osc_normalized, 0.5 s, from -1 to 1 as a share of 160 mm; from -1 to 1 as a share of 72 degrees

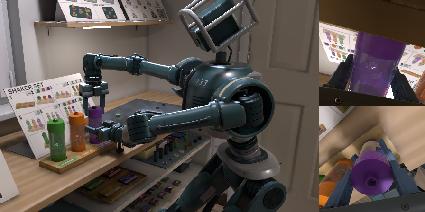R 453 -273 159, 0 0 -100, -94 -34 0, 59. L 460 -283 91, 62 -79 0, 79 62 -1, 56. Base. Camera 530 1021 558, -26 -93 -28, -96 26 1

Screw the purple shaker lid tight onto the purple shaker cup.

[0.000, -0.001, 0.005, 0.001, 0.001, -0.248, 0.11, 0.000, 0.000, 0.000, 0.000, 0.000, 0.000, 0.15, 0.000, 0.000, 0.000]
